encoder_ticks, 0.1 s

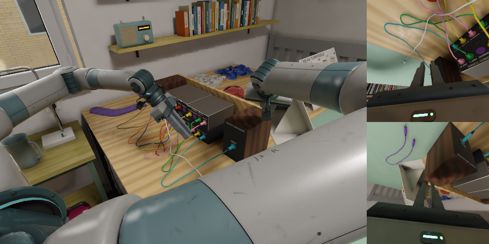R joints 119 48 -122 101 67 -46 61, 790 -302 237, 71 8 -70, -10 99 1, 16. L joints 89 28 -87 109 80 -59 17, 612 -56 150, 23 -53 -82, 92 39 1, 20. Torso joints 669. Base. Camera 98 -420 595, 69 50 -53, 56 -83 -7
3401,2590,654,3197,2812,1529,2738,16,3060,2361,1058,3287,2956,1382,2237,20,669,0,0,2048

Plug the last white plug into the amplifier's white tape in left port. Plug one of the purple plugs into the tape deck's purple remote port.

3383,2622,646,3186,2782,1461,2806,16,3052,2291,1062,3269,3004,1385,2151,20,671,0,0,2048
